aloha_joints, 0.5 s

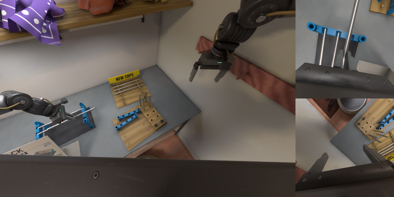R joints 130 34 -119 115 -71 26 167, 495 -254 440, 0 0 -100, 0 100 0, 110. L joints 70 79 -101 98 -48 2 -131, 414 523 136, 14 -22 -97, -84 -54 0, 10. Torso joints 889. Base. Head 1 54. Camera 143 2 776, 57 1 -82, 2 -100 0
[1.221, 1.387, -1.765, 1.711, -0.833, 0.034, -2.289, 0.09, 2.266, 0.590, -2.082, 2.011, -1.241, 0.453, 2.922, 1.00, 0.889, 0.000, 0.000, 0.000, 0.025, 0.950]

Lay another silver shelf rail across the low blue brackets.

[1.191, 1.441, -1.776, 1.691, -0.797, 0.069, -2.355, 0.00, 2.267, 0.590, -2.081, 2.014, -1.242, 0.453, 2.924, 1.00, 0.889, 0.000, 0.000, 0.000, 0.025, 0.950]
